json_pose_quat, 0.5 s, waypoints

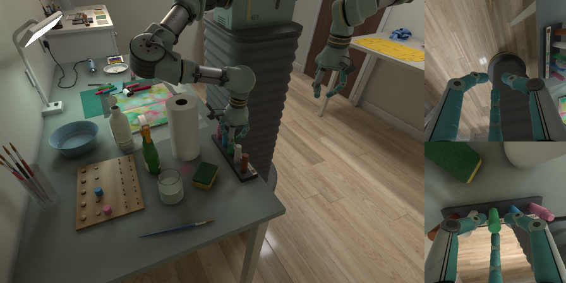R 339 -236 94, -7 -6 -100, -81 59 2, 37, tips 0 -27 146, 23 13 146, -23 14 147. L 428 43 271, -1 0 -100, 24 -97 0, 28, tips 0 22 147, 19 -11 147, -19 -11 146. Base. Camera 936 -566 648, -71 30 -64, 39 92 0
{"right": {"position": [0.339, -0.236, 0.094], "rotation": [0.043, 0.452, -0.891, 0.011], "gripper": 0.037, "thumb": [0.000, -0.027, 0.146], "index": [0.023, 0.013, 0.146], "middle": [-0.023, 0.014, 0.147]}, "left": {"position": [0.428, 0.043, 0.271], "rotation": [0.002, -0.993, -0.121, 0.003], "gripper": 0.028, "thumb": [0.000, 0.022, 0.147], "index": [0.019, -0.011, 0.147], "middle": [-0.019, -0.011, 0.146]}, "base": [0.000, 0.000, 0.000]}

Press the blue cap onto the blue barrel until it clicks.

{"right": {"position": [0.365, -0.271, 0.138], "gripper": 0.034, "thumb": [0.000, -0.024, 0.146], "index": [0.021, 0.012, 0.146], "middle": [-0.021, 0.012, 0.147]}, "left": {"index": [0.020, -0.011, 0.146]}, "base": [0.001, 0.000, 0.000]}
